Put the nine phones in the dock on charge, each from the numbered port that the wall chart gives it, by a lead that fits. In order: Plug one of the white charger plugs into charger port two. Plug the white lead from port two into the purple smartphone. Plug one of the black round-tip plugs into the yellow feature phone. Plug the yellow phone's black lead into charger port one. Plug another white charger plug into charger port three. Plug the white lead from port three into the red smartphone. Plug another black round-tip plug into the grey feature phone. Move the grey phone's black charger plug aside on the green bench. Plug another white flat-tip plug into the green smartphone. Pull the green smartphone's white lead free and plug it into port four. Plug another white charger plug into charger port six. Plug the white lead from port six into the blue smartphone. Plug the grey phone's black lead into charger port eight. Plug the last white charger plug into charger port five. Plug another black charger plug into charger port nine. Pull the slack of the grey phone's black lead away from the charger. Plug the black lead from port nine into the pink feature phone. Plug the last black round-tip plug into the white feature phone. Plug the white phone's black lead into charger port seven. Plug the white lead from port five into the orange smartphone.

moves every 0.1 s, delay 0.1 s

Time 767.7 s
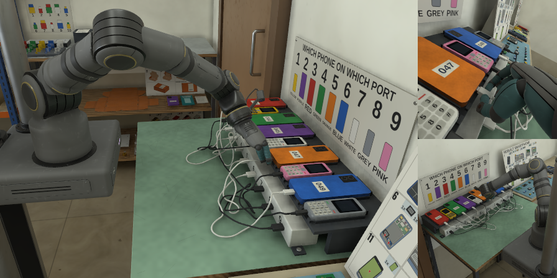C527 R537613428541591504521495402001t514530591i515549592m505537553e461536402

R507500502
hold
R506499501
hold
hold
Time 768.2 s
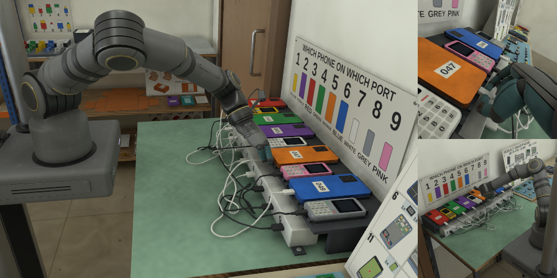C527 R538613428540591504521496402001t513530590i515549592m505537553e462536402

hold
Rt506521485i505480485
Rt505518488i504483488
Rt505516490i503485490
Rt505515491i503486491
R503500500t505513492i503487492
R500500500t505513493i502488493
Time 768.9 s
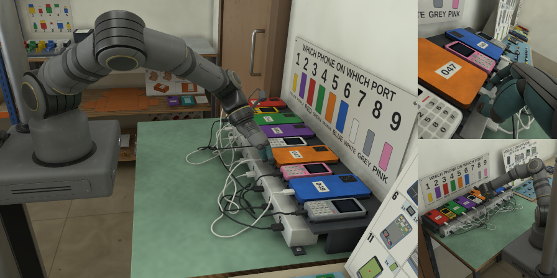C527 R538613428541591504521496402001t513530590i515549592m505537553e462536402

R498500499t505512493
R497500499t504512494i502489494
Rt503511494i500489493
hold
Rt502510495i500491494
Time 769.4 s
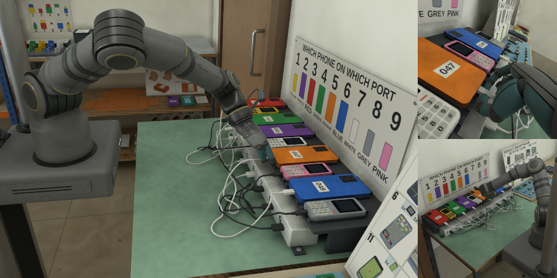C527 R538613428541591505521496402001t516529590i516549592m505537553e461536402

R499499500t502506497i501495497m500501500
Rt502507497i501494497
Rt502506497i501495497
Rt501505498i501496498
Rt501504499i501497499
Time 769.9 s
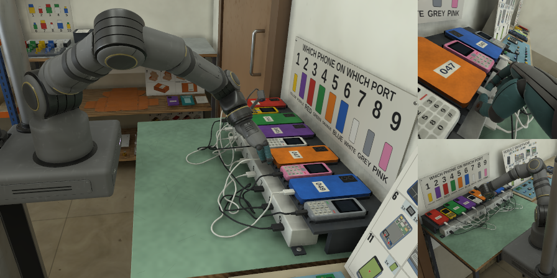C527 R537613428541591505521496402002t516529590i516549592m505538552e461536402

Rt500501500i500499500
Rt500499500i499500500
Rt500499500i499501500
Rt500498499i500502499
Rt500498499i500502499
Rt500494500i500506499m500499501
Rt499490502i499511500m500499505
Rt498490500i499510500m500498506
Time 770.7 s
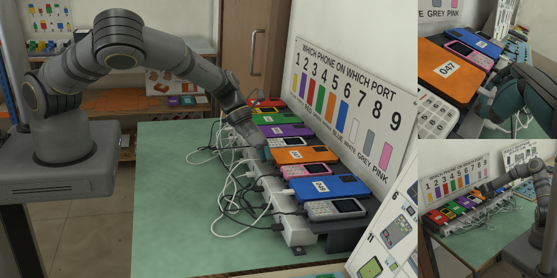C527 R537613428541591505521496402010t516524590i515555591m505538553e461536402

Rm500499506
Rm500500505
Rt499499500
Rm500500502
Rm500500501
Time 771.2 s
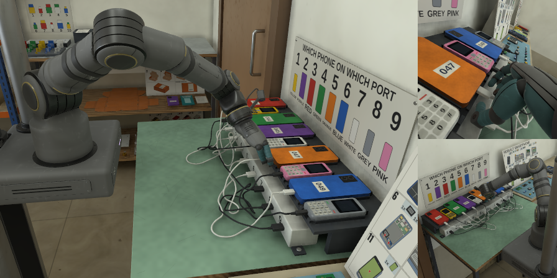C527 R537613428541591505521496402022t514515590i514563591m505536562e461536402

R499498499
R495487499
R489476499500499501500
R483468499500494502500e476478492
R479468499499488503500
R479475500499483504500
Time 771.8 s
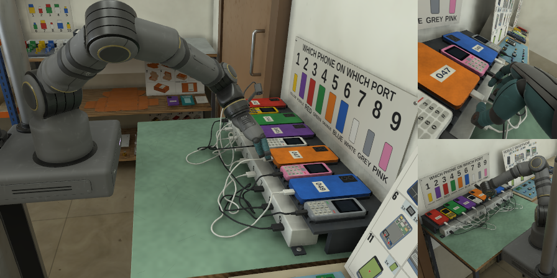C527 R533605428539592506524496403022t513515590i514563591m505537562e455529400

R480482501499479505500
R481488501500477507500
R482490501501477508500
R485492501502479507500e473496482
R488493501503483506500
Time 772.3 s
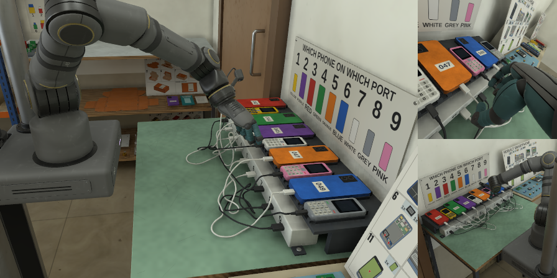C527 R525599429528595516552499414022t513515590i514563591m505537562e441523394

R490495501503486506500
R491495501503487506500
R492495501503487506500
R492495501503487506500
R492495500502487506500
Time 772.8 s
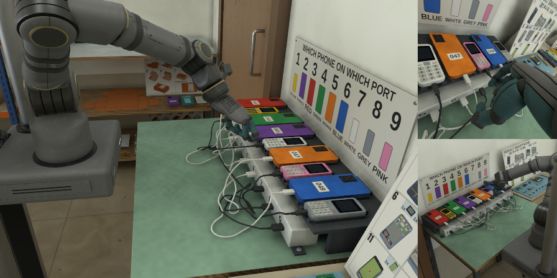C527 R520597429516596524568507427022t513515590i514563591m505537562e435524388

R492495501502487506500
R492495501502487506500
R491496501502488506500
R491496501502488507500
R491495501501487507500
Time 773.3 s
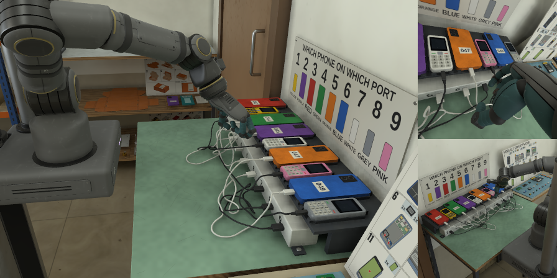C527 R516595430504596528579515440022t513515590i514563591m505537562e431527384

R492495501501487506500
R492495501500487506500
R492495501500488506500
R491495501500487506500
R489494501499484505500
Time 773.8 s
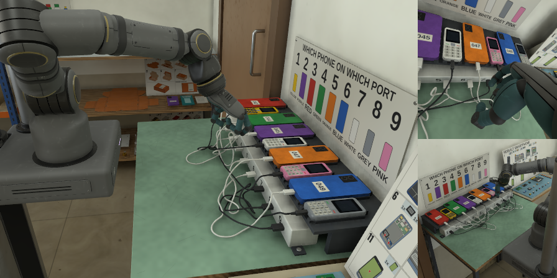C527 R512593430490595528587522455022t513515590i514563591m505537562e430530380

R486493502497480504500
R484492502495477502500
R483491503494476499500
R482491503493476496500
R482491503493477493500
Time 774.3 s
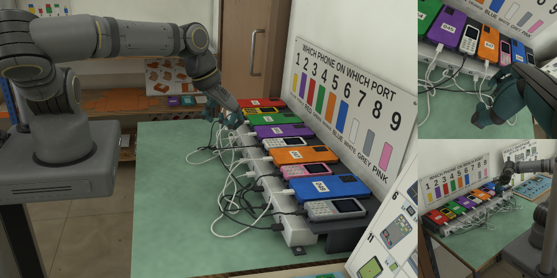C527 R506590431480596518595523481022t513515590i514563591m505537562e426534377

R482491503494477491500
R482491503494477491500
R482491503495477490500
R482491502495477490500
R483491502496478489500
